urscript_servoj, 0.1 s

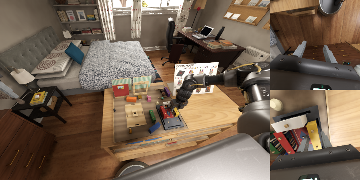R joints 87 59 -122 104 -57 -9 -42, 430 -435 66, 0 0 -100, -9 -100 0, 40. L joints 152 45 -131 118 -79 39 -145, 420 360 462, 0 0 -100, -90 44 0, 59. Torso joints 912. Base. Head -15 47. Camera 127 -21 718, 66 -18 -73, -26 -96 0
servoj([1.5227, 1.0235, -2.1206, 1.8169, -1.0002, -0.1622, -0.7256]) # right
rq_move(163) # right
servoj([2.6498, 0.7872, -2.2923, 2.0594, -1.3713, 0.6746, -2.5229]) # left
rq_move(118) # left
set_torso([0.912])
set_base([0.000, 0.000, 0.0000])
set_head([-0.2661, 0.8122])

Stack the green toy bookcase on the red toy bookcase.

servoj([1.5311, 1.0281, -2.1181, 1.8254, -1.0089, -0.1612, -0.7209]) # right
servoj([2.6508, 0.7878, -2.2923, 2.0603, -1.3716, 0.6747, -2.5227]) # left
